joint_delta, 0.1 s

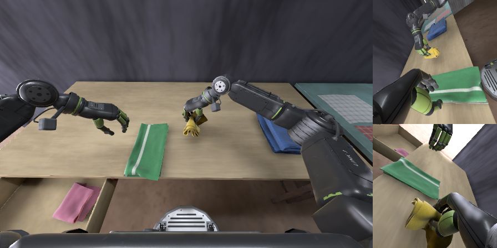R joints 75 29 -74 86 92 -65 -27, 510 -29 917, -1 -1 -100, 19 98 -1, 14, tips 16 35 123, 21 65 126, 4 63 126, -12 59 122, -28 58 109. L joints 50 74 -38 116 104 -73 -30, 397 267 980, 1 -1 -100, -41 91 -1, 27, tips 15 -25 124, 21 -68 126, 4 -68 125, -13 -69 122, -28 -71 110. Torso joints 392. Base. Head 0 49. Camera 101 2 1358, 66 0 -75, 0 -100 0

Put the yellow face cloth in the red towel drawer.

R500527497537463521580487t503528488i499478492m500487495r500496498l500500500 L500500500500500500500501t500501500i500499499m500499500r500500500l500500500 B500500500
